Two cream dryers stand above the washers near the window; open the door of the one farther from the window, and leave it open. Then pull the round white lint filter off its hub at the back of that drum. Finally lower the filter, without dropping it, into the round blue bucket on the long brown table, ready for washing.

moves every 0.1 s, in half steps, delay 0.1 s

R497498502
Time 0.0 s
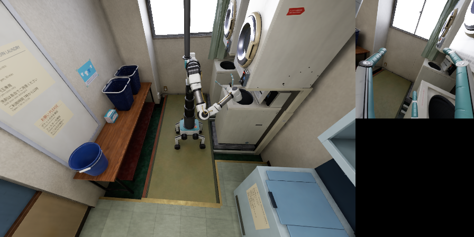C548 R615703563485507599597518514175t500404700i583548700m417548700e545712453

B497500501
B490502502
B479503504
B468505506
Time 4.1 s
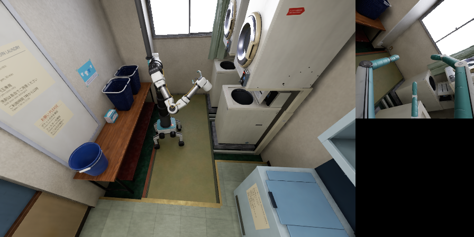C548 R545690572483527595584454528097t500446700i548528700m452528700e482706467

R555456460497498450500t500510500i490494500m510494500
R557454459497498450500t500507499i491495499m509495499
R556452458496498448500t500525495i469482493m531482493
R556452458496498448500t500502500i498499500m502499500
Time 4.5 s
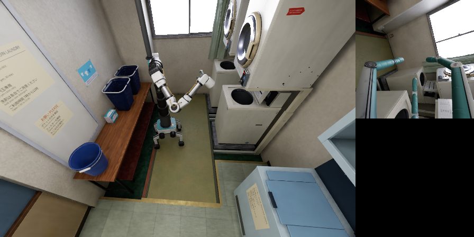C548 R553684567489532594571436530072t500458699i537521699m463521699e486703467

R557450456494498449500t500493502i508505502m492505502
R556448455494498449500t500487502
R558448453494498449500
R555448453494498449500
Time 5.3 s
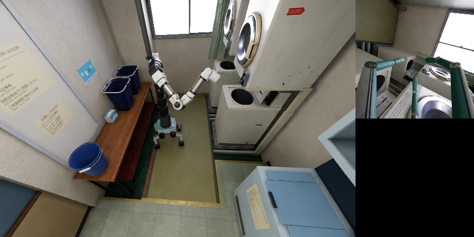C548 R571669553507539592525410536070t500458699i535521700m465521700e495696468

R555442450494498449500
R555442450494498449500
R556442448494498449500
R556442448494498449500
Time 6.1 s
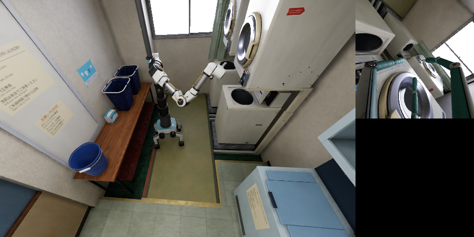C548 R589649536527535589470415543070t500458699i535521700m465521700e504686470

R557442449492500450500
R555442450493500448500
R556442452493500448500
R556442455493502448500
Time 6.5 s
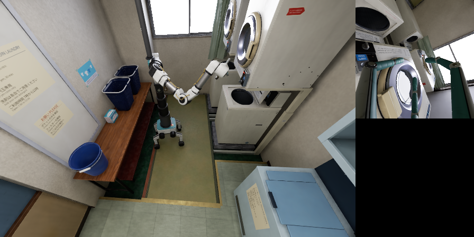C548 R597641530535531588450426546070t500458699i535521700m465521700e507683471

R559444455492502450500
R560446457492502450500
R560446457494502449500
R561448461494504449500
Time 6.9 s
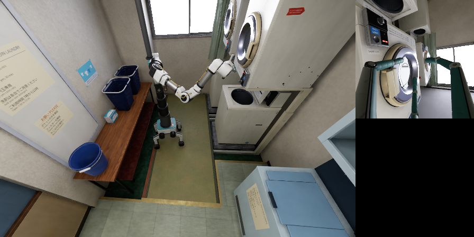C548 R607630522544523587430448549070t500458699i535521700m465521700e513677474

R562450465494504449500
R565452470494506449500
R566454475494506449500
R567458479492506450500
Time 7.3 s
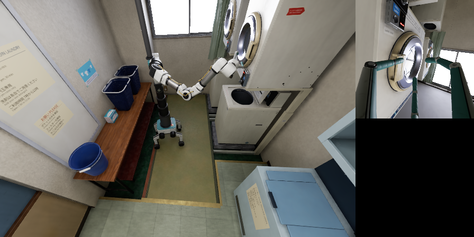C548 R616623517549514586420468551070t500458699i535521700m465521700e516674476

R563462484493506455500
R558466491494506459500
R549472495496506468500
R536482498497504477500
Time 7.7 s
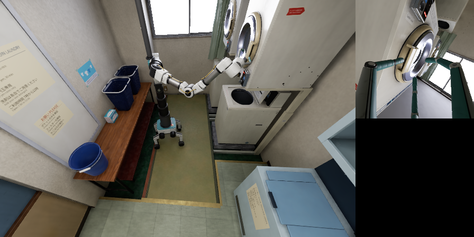C548 R626615515554503584416493554070t500458699i535521700m465521700e521668481

hold
hold
hold
hold
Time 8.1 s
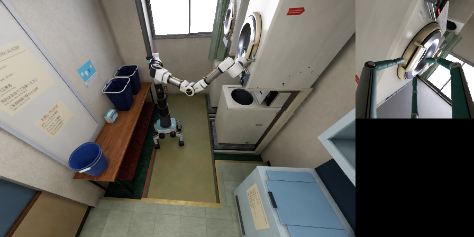C548 R629613515556500583417500556070t500458699i535521700m465521700e522668482

hold
hold
R506500495
R510500493
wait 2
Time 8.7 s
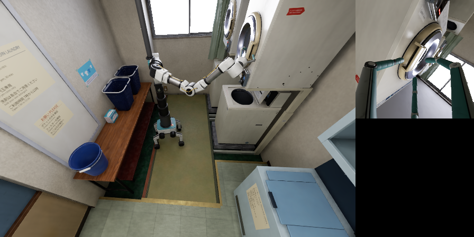C548 R630613514556500583417500556070t500458699i535521700m465521700e522668482

R506500495
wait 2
R514500515t500505500i495497500m504497500
R523500533
R532498549t500505500i495497500m505497500
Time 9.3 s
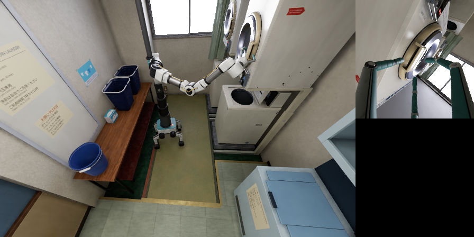C548 R630613514556500583417500556067t500460699i534520700m465520700e522667483

R537498552t500505500i495497500m505497500
R535500549t500505500i495497500m505497500
R534500542t500505500i495497500m505497500
R528500534t500505500i495497500m505497500
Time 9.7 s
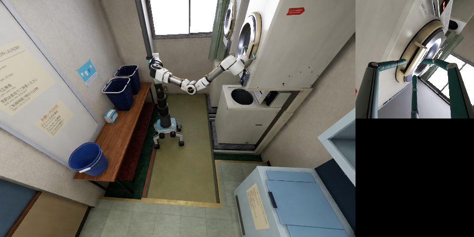C548 R635613524556500583417500556050t500468699i526515700m473516700e526666488

R525500526t500505500i495497500m505497500
R518500517t500505500i495497500m505497500
R514500509t500505500i495497500m505497500
Rt500505500i495497500m505497500
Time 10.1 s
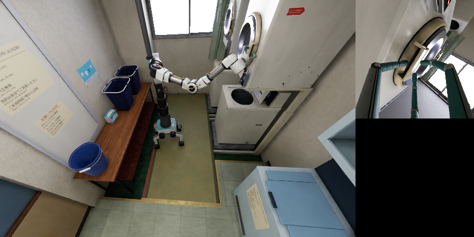C548 R638613528556500583417500556036t500474699i520512700m479512700e527665491

Rt500505500i495497500m505497500
Rt500505500i495497500m505497500
Rt500505500i495496500m505497500
Rt500506499i495495499m506496499
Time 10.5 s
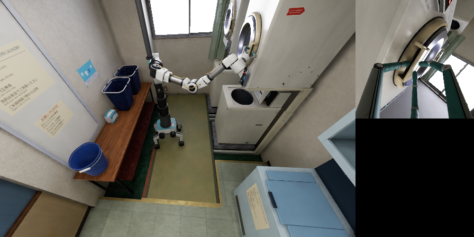C548 R639613528556500583417500556028t500477700i516510700m484510700e527665491

Rt500507499i494495499m506495499
R507502502i494494499m505495499
Ri494494499m505495499
Rt500506499i494494499m505495499
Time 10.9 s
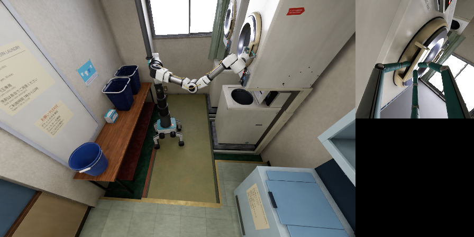C548 R638613528556500583417500556021t500479700i512510701m488509700e527665491

Rm505495499
Rt500507499i494493498m505494499
Rm505494499
Ri494493499m505494499
Rt500507499m506493499
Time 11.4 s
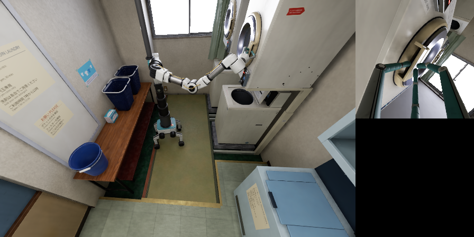C548 R638613528556499583417500556015t500480700i507508701m492508701e527665491

Rt500507499
Rt500507499
Rt500508499i496493498
hold
Rt500509499
hold
Rt500510498m504493498
R510502507500498503500t500510498
hold
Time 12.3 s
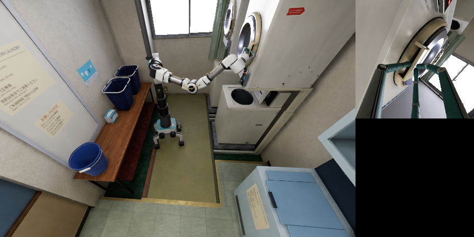C548 R638613528556500583417500556013t500482701i506509701m494509702e527665491

hold
Rt500510498
hold
Rt500511498
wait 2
Rt500511498
hold
Rt500512498
hold
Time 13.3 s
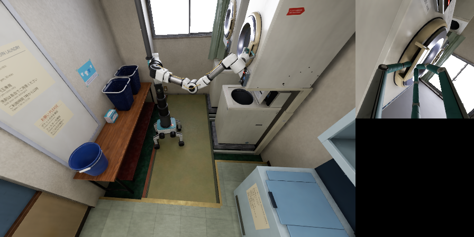C548 R638613527556500583417500556013t500483702i505509701m494509701e527665491

Rt500513497
hold
Rt500513497
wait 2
R506500501500500500500t500513497
hold
Rt500509497
Rt500511496i493490496m507490496
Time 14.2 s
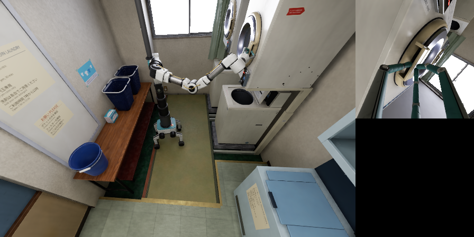C548 R638612527556500583417500556011t500485702i505509701m494509701e527665490

R506500498500500500500
Rt500512496
hold
hold
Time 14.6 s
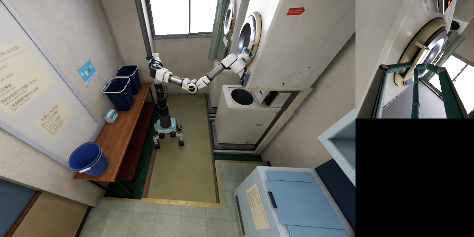C548 R638612527556500583417500556010t500485702i505508701m495508701e527665490

hold
R505500496
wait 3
Rt500511497i494492497m506492497
Rt500504497i502496498m498496498
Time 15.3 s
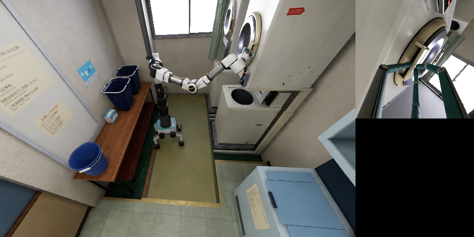C548 R638612527556500583417500556010t500485702i505508701m495508701e527665490

Rt500494498i512502499m488502499
Rt500490498i517505499m483505499
Rt500491499i516506500m484506500
Ri507504500m493504500
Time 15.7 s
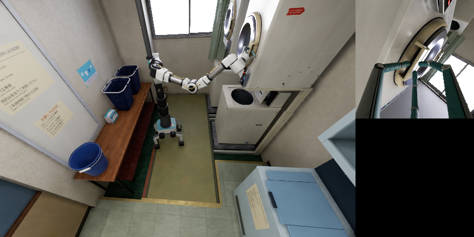C548 R638612527556500583417500556035t500475699i521512699m479512699e527665490

Rt500499500i502501500m498501500
Rm501500500
Ri499500500
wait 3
R507500500
R510502507500498500500
R511502512
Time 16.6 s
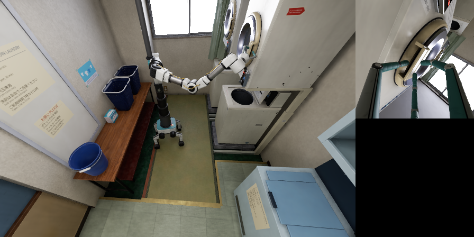C548 R638612527556500583417500556038t500474699i522513699m478513699e527665490

R510504513501498502500
R508502507
hold
R506500501t500501500
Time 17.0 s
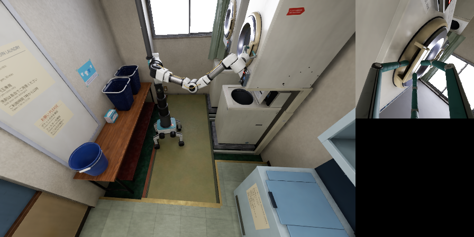C548 R639613529556500583417500556038t500474699i522513699m478513699e527665491

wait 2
R505500504t500504500i497498500m504498500
Rt500505500i496497500m504497500
Rt500505500i496497500m504497500
R505500506t500501500i496497500m504497500
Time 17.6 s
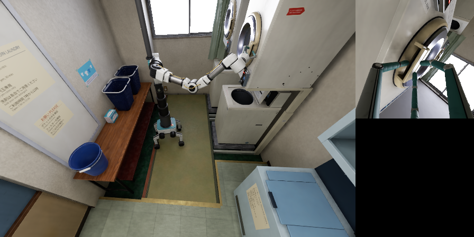C548 R639613529556500583417500556033t500475700i519511699m481511699e527665491

R506500508i496497500m504497500
Ri496497500m504497500
Ri495497500m505497500
Rm505496500
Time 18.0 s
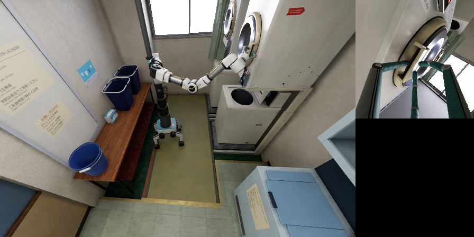C548 R639613529556500583417500556029t500474700i515510700m485510700e527666491

Ri495496499m505496499
R508502507t500502499i495495499m505495499
Ri495495499m505495499
Rt500501499m505495499
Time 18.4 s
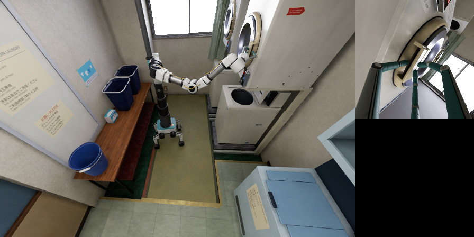C548 R638613529556500583417500556025t500472700i512509700m489509700e527666491

Rt500501500i495495499m505495499
Rt500501500m505495499
Rt500500501m505495499
Ri496495499m505494499
hold
Rt500501499i496495499m505494499
Ri496495499
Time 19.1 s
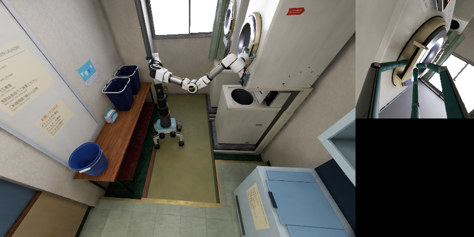C548 R638613529556500583417500556020t500470700i507507700m494507701e527666491

Ri496495500
Rt500500501i496495500
Rt500511498i487490494m513488493
R513502500t500532489i463476476m538474476
Rt500551477i445465454m556464453
R514502502t500550476i442463448m559462447
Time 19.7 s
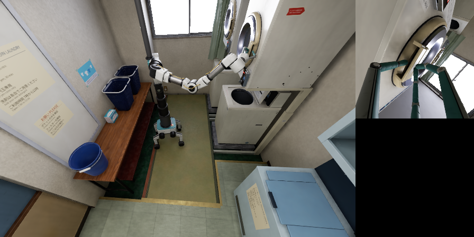C548 R638612529556500583417500556008t500479696i504504699m497505699e527666491

Rt500545478i442465450m559463448
hold
Ri443465452
hold
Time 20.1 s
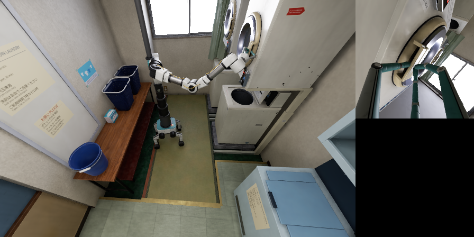C548 R638613529555500584416500555007t500481695i503504698m497505699e528665491

hold
R512504506500504500500
R506504508
R493506510500506500500
R480504513
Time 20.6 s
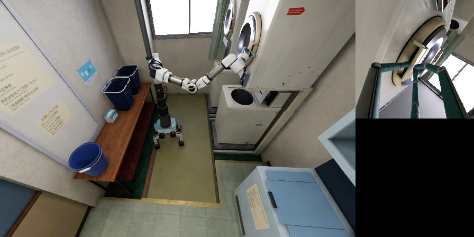C548 R637613529556500583417500556006t500480696i503503697m497504699e527667491

R458504517498506501500
R436504521500508503500i444469454m559467450
R409504526500510503500t500551477
R387502533501510502500i445475456m559473452
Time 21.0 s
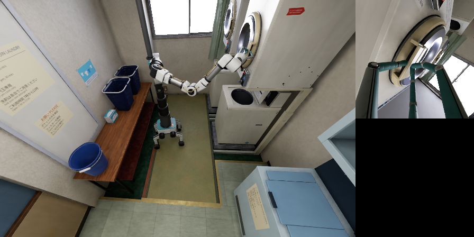C548 R629613531559500581419500559011t500474696i502496695m496497697e523676488

R386504542501512502500
R388504548501510502500
R384504556500510500500
R385502563500508500500e458564494
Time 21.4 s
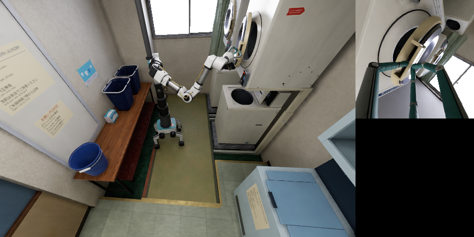C548 R613613536564500577423500564010t500475695i501496695m496497697e516687484

R393502567500508500500
R404502568501508502500t500549479
R421502565501506502500
R437502559501504502500
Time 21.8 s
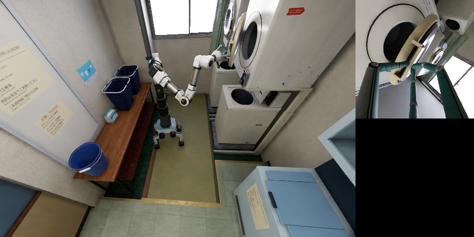C548 R596613545569500573427500569009t500476695i501496695m496497697e510695483

R461502545
hold
Rm560471451
R508504511500498500500
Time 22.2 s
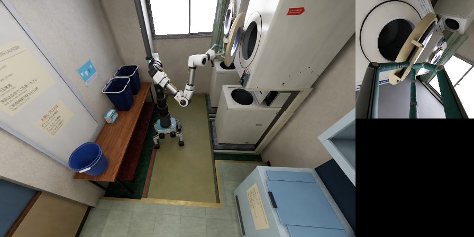C548 R588613550570500571429500570008t500478694i501497696m496497697e508698483

hold
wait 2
R507504510501498502500t500542484i451475462m554474458
R503504508501496502500t500523495i477491486m527489483
R501504502t500500503i512511501m491510499
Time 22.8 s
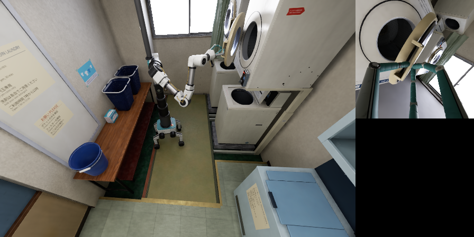C548 R587613550570500571429500570005t500480694i502499696m496499698e507698483

R499504496t500489505i526517503m477517501
R493504480t500484506i524514504m478514503e491504494
R486502465501498502500t500485505
R483498445t500493502
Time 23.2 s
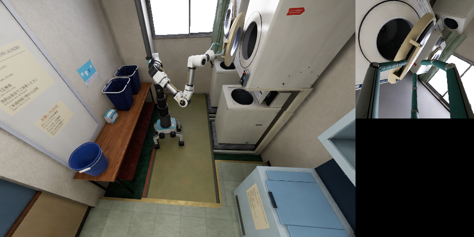C548 R586613549569500572428500569047t500468700i525514699m475515699e506699482

R488496431t500501499
R514492429t500504499
R545488433t500504499
R569486439e521468494
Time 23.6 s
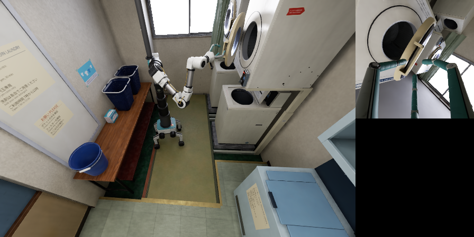C548 R585613540569500573427499569050t500467700i527515699m473516700e503699479

R582484445
R585482450
R585480460
R581474488
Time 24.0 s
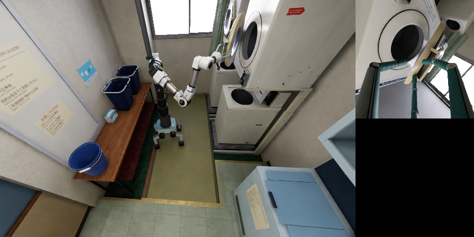C548 R598610531568500573427499568049t500468700i527515699m473516700e508692477

R575470519
R560468549
R548468569e548472546
R538468579
